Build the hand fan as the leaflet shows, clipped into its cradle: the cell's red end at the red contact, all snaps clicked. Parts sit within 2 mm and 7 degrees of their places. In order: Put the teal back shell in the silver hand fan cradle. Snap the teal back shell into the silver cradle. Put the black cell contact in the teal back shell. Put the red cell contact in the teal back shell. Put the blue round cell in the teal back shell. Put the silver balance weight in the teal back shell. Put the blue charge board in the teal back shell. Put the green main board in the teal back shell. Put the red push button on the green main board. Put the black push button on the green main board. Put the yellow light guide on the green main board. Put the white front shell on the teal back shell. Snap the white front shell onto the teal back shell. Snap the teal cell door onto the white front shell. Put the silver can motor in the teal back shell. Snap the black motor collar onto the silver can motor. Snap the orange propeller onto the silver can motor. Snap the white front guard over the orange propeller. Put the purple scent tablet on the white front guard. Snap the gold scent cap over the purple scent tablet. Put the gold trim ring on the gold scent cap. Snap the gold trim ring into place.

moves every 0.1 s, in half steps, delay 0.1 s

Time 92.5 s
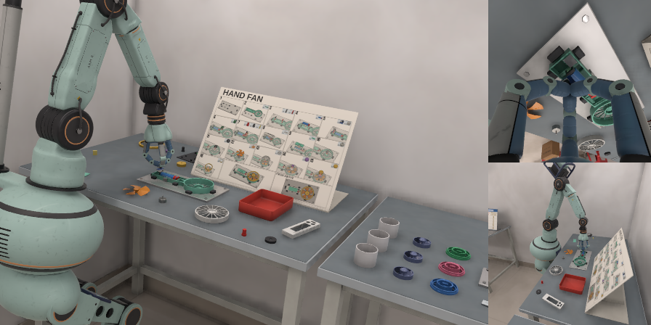C518 R442648685514599497598486484000t500492632i507505633m492504632e402514649

hold
R500500500
hold
hold
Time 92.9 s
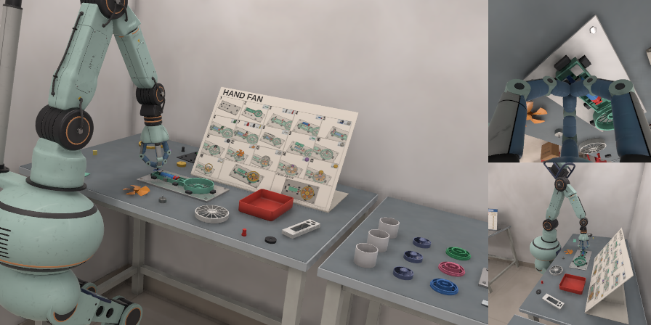C518 R441649686514599497598486484000t500492632i507505632m492504632e402514650

R500504500499498502500
R500510500
R500514500
R500516500
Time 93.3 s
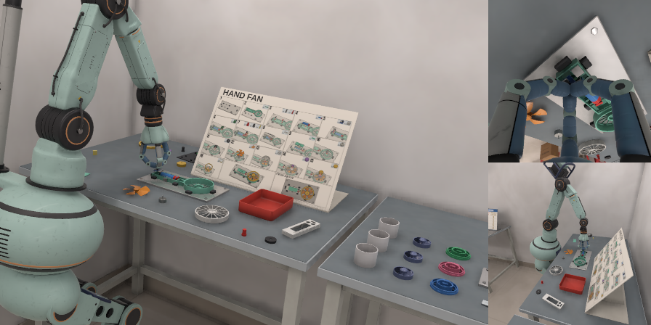C518 R441650686513599497598487485000t500492632i507505632m492504632e403515651

R500516500
R500514500
R500510500
R500506500
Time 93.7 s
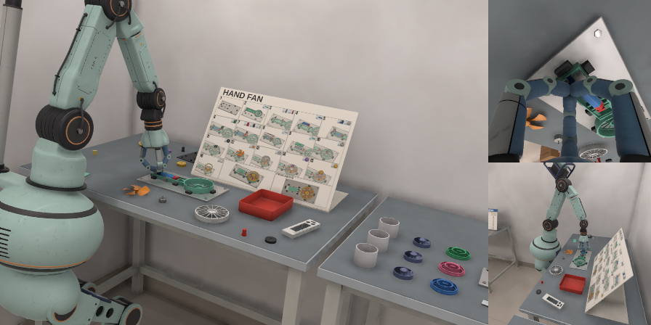C518 R440653686513599497598487485000t500492632i507505632m492504632e405516653

hold
hold
hold
Ri499499499m501499499
Rt500500499i499500500m501500500
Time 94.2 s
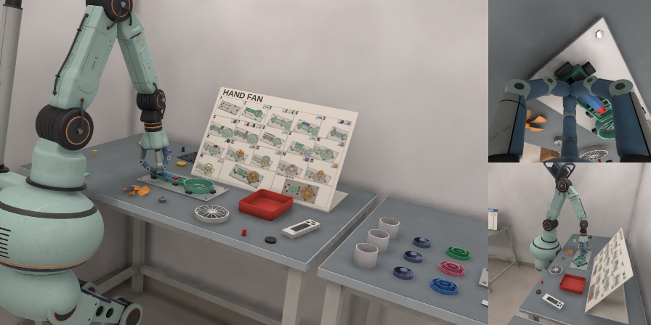C518 R440654686513599497598487485000t500492632i507505632m492504632e405516654

Rt500498500i502501500m498501500
Rt500495500i504502500m497502500
Rm497502500
hold
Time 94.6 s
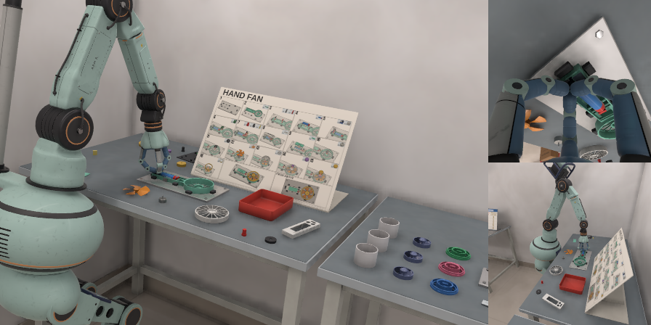C518 R440654686513599497598487485005t500489632i509506632m491506632e405516654

hold
Rm499500500
hold
R500496500
R500490500
R500484500
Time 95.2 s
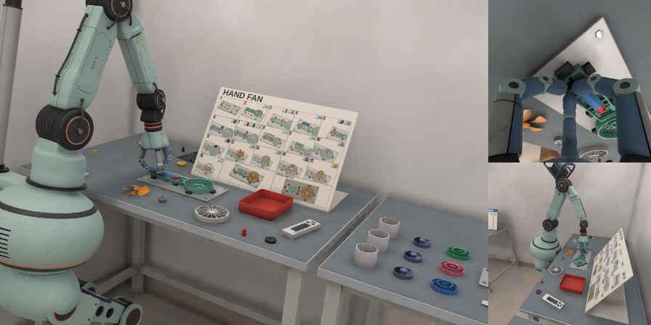C518 R440654686513599497598487485009t500487632i511507632m489506632e405516654

R500480500
R500476500
R500480500
R498490499
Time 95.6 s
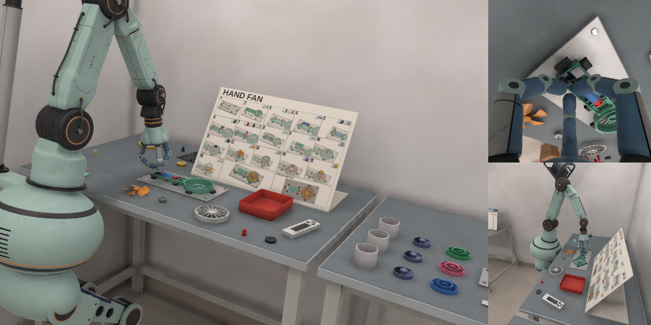C518 R441649686513599497598487485009t500487632i511507632m489506632e403514651

hold
R500500500
hold
R500496511500498500500
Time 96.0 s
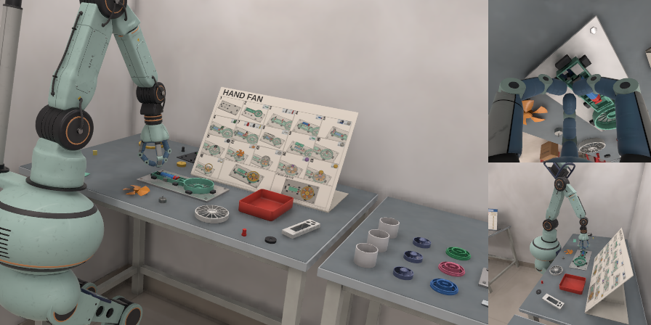C518 R440648686513599497598487485009t500487632i511507632m489506632e402514650

R501488528499494502500
R503486550499490502500t500488501i511506500m490506500
R507488575501486504500t500481501i516509500m484509500
R512492591501482504500m485509500
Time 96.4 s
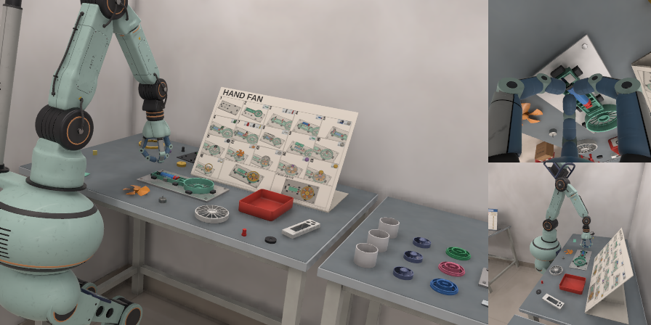C518 R441646694512599497599488490019t500482633i515509632m485508632e402514651

R518494602500480506500
R525498602500480506500i504502500
R530500605501480504500
R538500601501480504500t500500499
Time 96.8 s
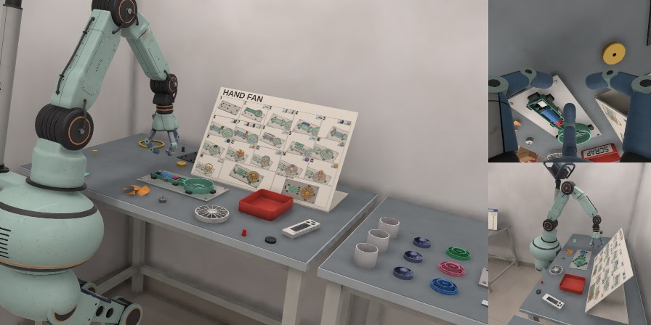C518 R445645716508600497600492505046t500468633i527515633m473516632e407520662

R544500601501480504500
R552504597502480505500
R558506591502480505500
R565506585503480503500
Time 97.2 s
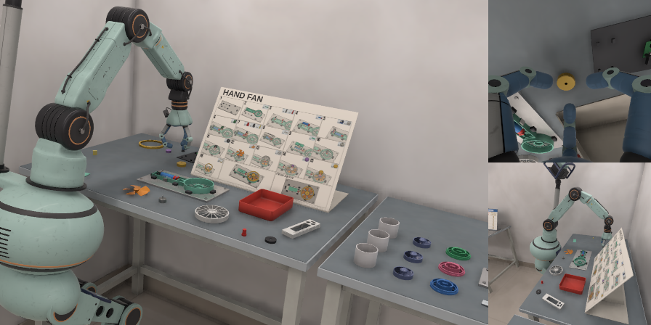C518 R455645737505600498598496520046t500469632i527515633m473516632e415532675

R570508583501480503500
R571510575501482503500
R566514564503484503500
R553514547503486503500
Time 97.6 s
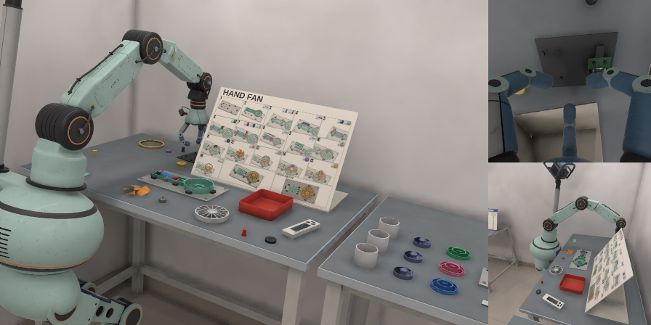C518 R470647754502600498594499533047t500469632i527516633m473516632e424549687

R540514531502490501500
R523512519
R508506507503498499500
hold
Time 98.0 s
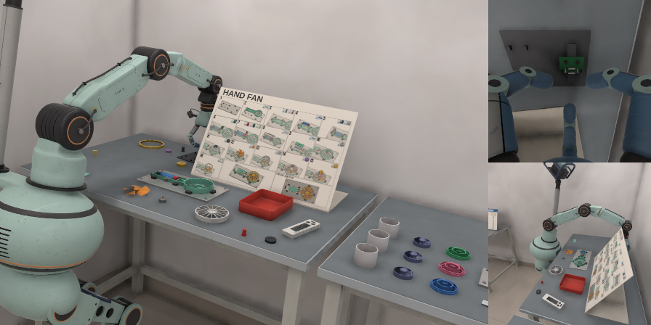C518 R477650760500600499592500539047t500469632i527516633m473516632e430562692

hold
hold
R502510501
R504520501
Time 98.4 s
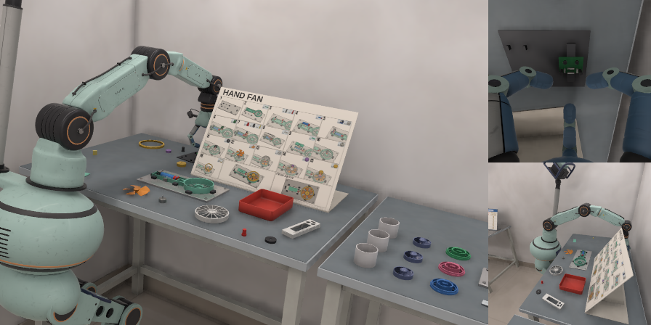C518 R477650760501600500592499539047t500469632i527516633m473516632e430562691

R504524501
R502522501
R500516500500502500500
R500510500
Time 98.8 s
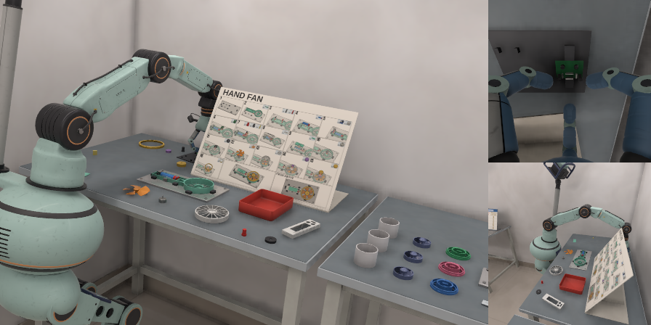C518 R478655760501600500592500539047t500469632i527516633m473516632e431564692

R500508500500500500500
hold
R500502500
Rt500505500i496498500m505497500
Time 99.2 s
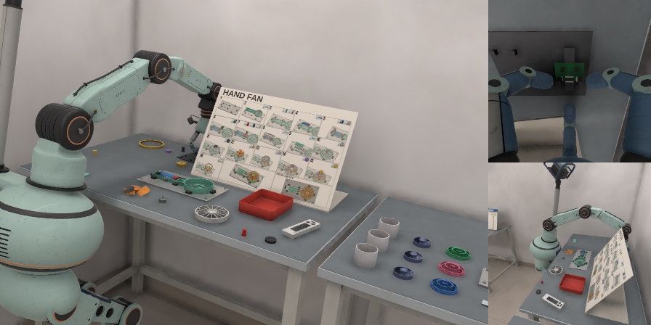C518 R478657760500600500592500539047t500469632i527516633m473516632e431565693

Rt500510500m509495500
Ri496498500m506497500
Rt500505500i496497500m504498500
Rt500499500i498498499
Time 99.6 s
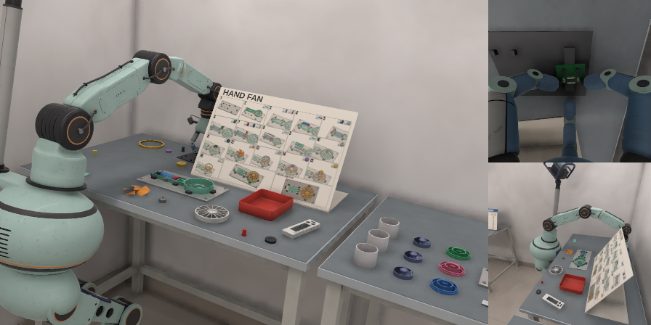C518 R478657760501600500592500539034t500477633i524515633m479512632e431565693

Rt500499499i496497498m501499499
Ri497497498
Rt500502499m502499499
hold
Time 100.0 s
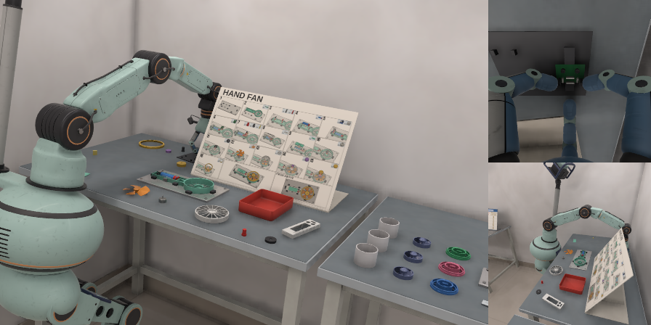C518 R478657760500600500592500539034t500475632i522514632m480512632e431565693

hold
hold
R500498500
R500494500
R500490500
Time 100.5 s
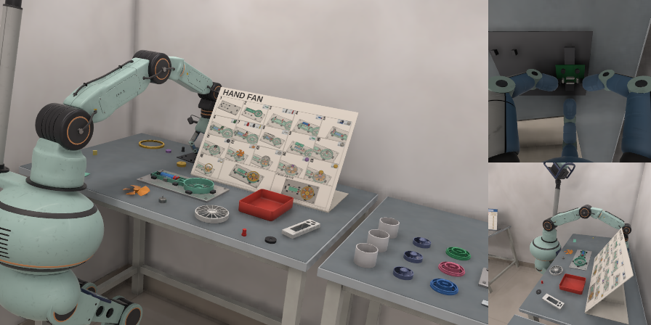C518 R478656760500600500592500539032t500475632i522514632m482511631e431565693

R500484500
R500482500
R500482500
R500486500
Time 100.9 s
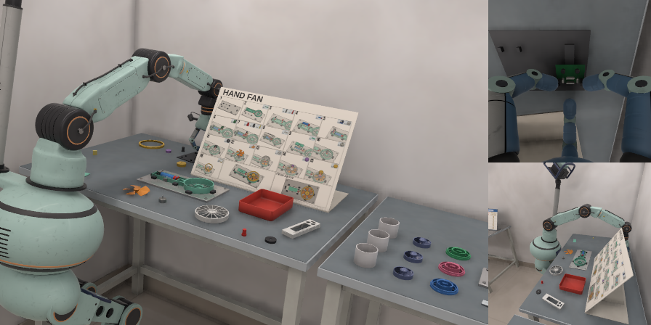C518 R478653760501600500592499539032t500475632i522514632m482511631e431563692

R500490500
hold
hold
hold
R485494488
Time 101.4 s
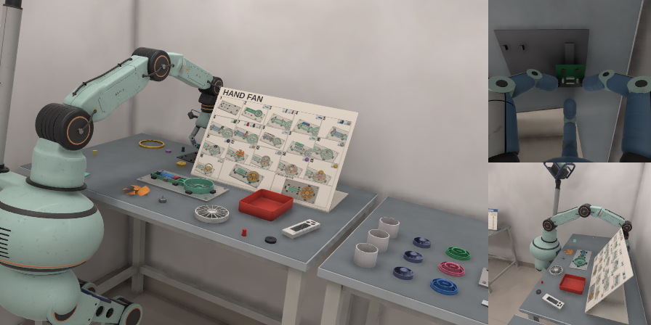C518 R478651760501600500592500539032t500475632i522514632m482511631e430563692

R467486473500498500500
R448484456
R434488440499496502500
R429490425i499497499
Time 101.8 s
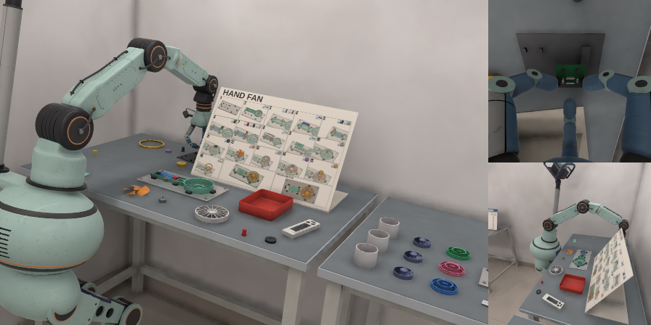C518 R472649755501600500592499540032t500475632i522514632m482511631e427553688

R431492415499496502500
R438494407499496502500
R446496402499496502500
R460498398499496502500t500502499i497499499m501499500
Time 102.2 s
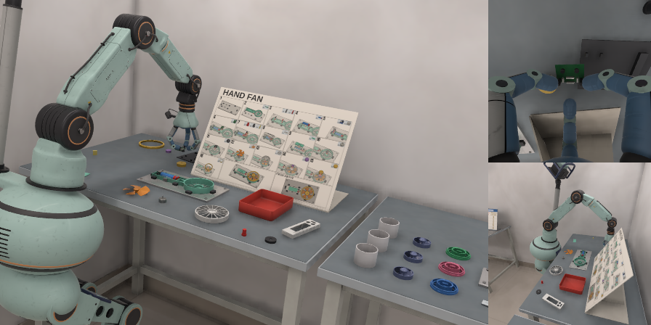C518 R457647737500600501590500543031t500476632i522512632m482511631e418535677

R469500391499496502500
R486502386499496502500t500500501i500501501m500500501
R501502390497496501500t500501500i499500500m501499500
R519504390497496501500t500500501i500500501m500500501
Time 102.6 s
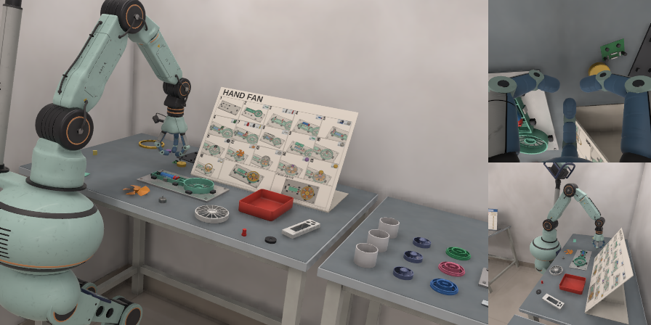C518 R450647714500600502589500545028t500478632i520511631m482510631e413523664

R530506394497496501500t500502499i498499499m502499499
R542506396499496502500t500501500i499500500m501500500
R548508403499496502500t500502499i498499499m502499499
R540506431t500500501i499500501m498501501
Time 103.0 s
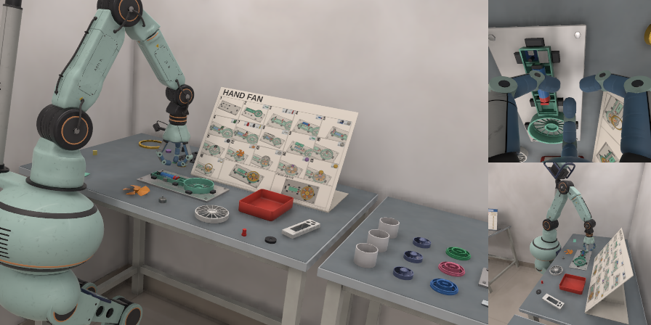C518 R456648691498600501588501548026t500479632i519511631m483510632e413519655

R519504471498498499500
hold
hold
hold
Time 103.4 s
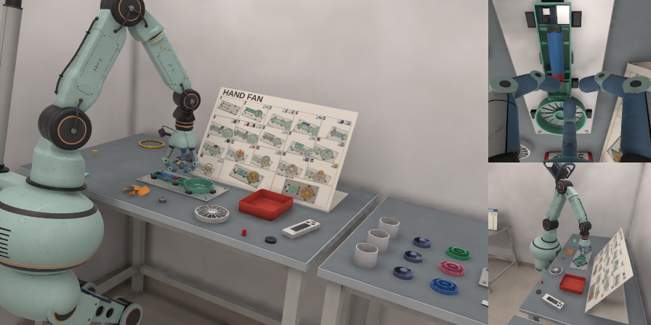C518 R461649682498600501587501550026t500479633i519511632m482511632e415519652

R491488512
R480478527t500494500i505503500m495503500
R465476549t500490500i509505500m491505500
R458480570
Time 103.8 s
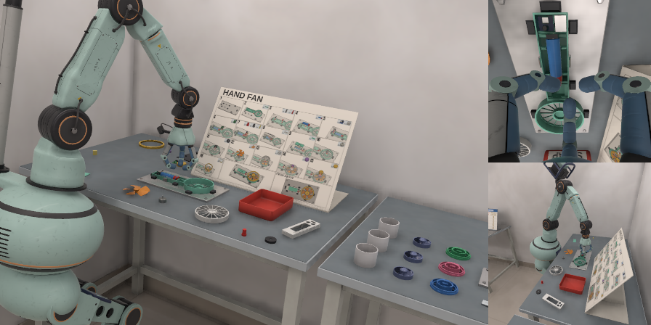C518 R459647684498600501587501550028t500478633i519511632m481511632e413518652

R459486585
R465490596500500500500
R478494603501500498500
R489498607
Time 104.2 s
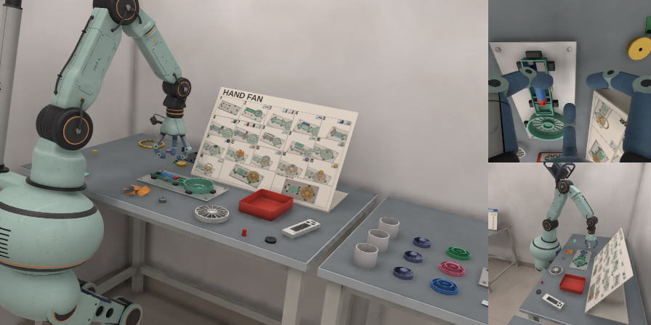C518 R450643702499600500587501550046t500469633i527516632m473516632e410519657

R505502604500500500500
R518506602500500500500
R529510591
R532514577
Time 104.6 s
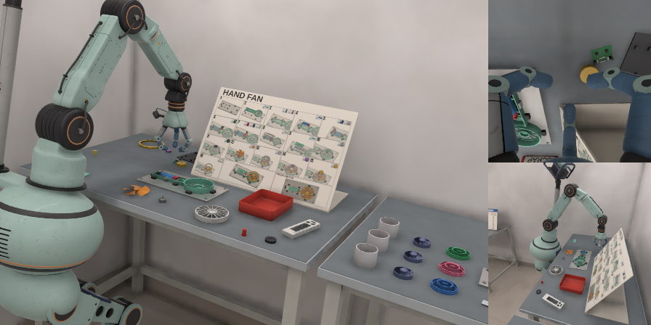C518 R451644724500600499587501549047t500469633i527516632m473516632e413526668

R526516552
R518516532501500498500
R510510514
hold
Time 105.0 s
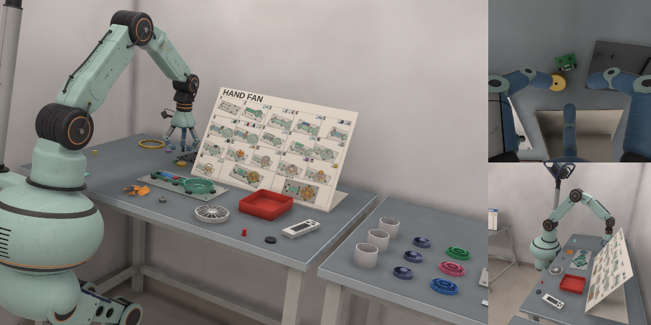C518 R456647737500600499587500549047t500469633i527516632m473516632e418535677

R500500500
hold
R500500500500498500500
R499506497500490500500
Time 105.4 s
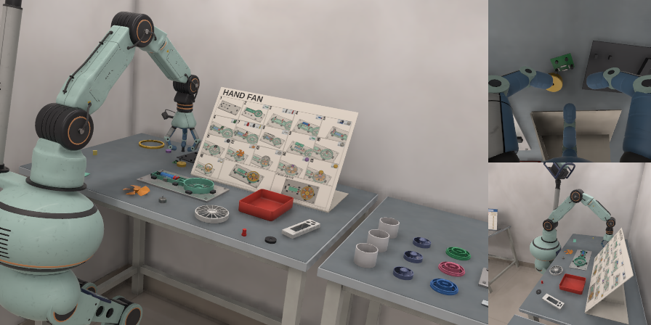C518 R457647738500600499587500549047t500469633i527516632m473516632e418535677

R495514496502482501500
R493520495502472501500
R493524495500466500500
R493522495501470498500
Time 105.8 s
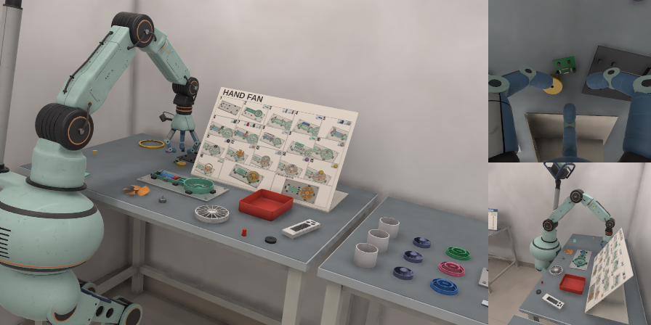C518 R456650737500600500580500560047t500469633i527516632m473516632e418535678

R495514496501480498500
R499506497500490500500
hold
hold
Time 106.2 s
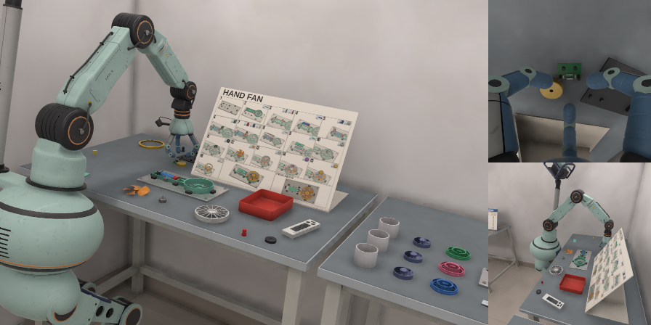C518 R455653736501600500569499572047t500469633i527516632m473516632e418536678

hold
R500510500
R501520498
R503524499
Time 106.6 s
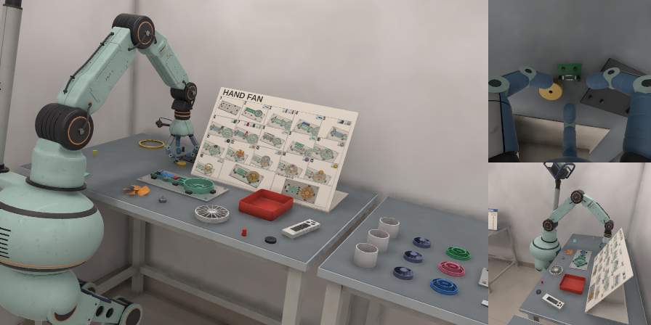C518 R455655736501600500569499572047t500469633i527516632m473516632e418536679

R504520499
R504514499
R507512498
R507508498
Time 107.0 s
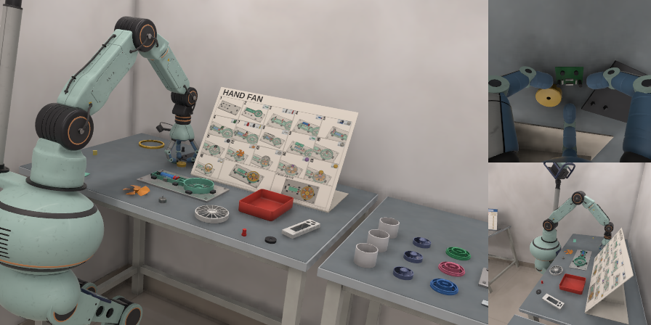C518 R456659736500600500569500572047t500469633i527516632m473516632e420539680

R507504498
hold
hold
Rt500505500i495497500m505497500
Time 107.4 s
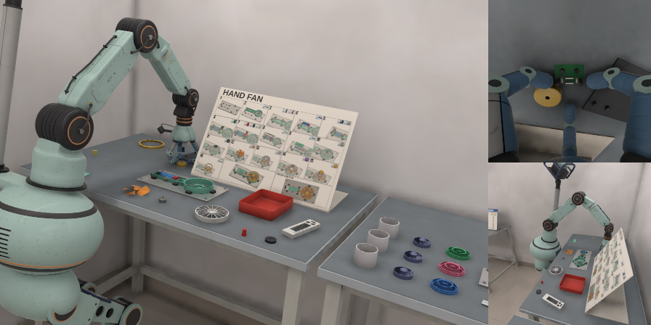C518 R457659736500600500569500572047t500469633i527516632m473516632e421539680

Rt500500501i499499500m501499500
Rt500501499i497498499m503498499
Rt500506500i496497500m504498500
Ri496498500
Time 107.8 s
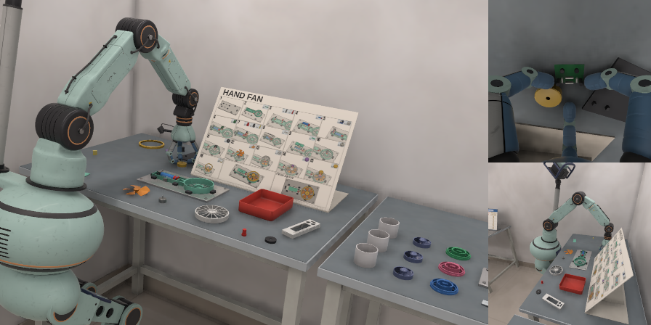C518 R457659736500600500569500572042t500470633i525514632m475514632e421539680

hold
Rt500498500i501500500m504498500
Rt500500499i497497499m502499499
Ri497497498
